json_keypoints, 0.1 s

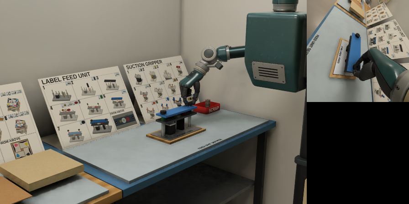R 544 -177 134, 0 -1 -100, 33 94 -1, 9, tips 15 30 124, 15 64 126, 6 44 66, -10 41 59, -21 41 53. Base. Camera -528 1175 597, 67 -70 -26, -72 -69 0
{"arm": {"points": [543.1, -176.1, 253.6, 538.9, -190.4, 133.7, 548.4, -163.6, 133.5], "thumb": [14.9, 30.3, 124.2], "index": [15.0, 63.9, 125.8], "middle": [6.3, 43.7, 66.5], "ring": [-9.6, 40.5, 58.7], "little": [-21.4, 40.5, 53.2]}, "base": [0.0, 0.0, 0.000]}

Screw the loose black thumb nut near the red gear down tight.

{"arm": {"points": [543.9, -177.7, 254.9, 538.3, -185.7, 134.9, 551.3, -170.4, 135.0], "thumb": [18.5, 44.8, 120.1], "index": [18.4, 46.9, 120.0], "middle": [6.3, 43.7, 63.5], "ring": [-9.6, 41.3, 57.4], "little": [-21.4, 41.5, 51.2]}, "base": [0.1, 0.0, 0.000]}
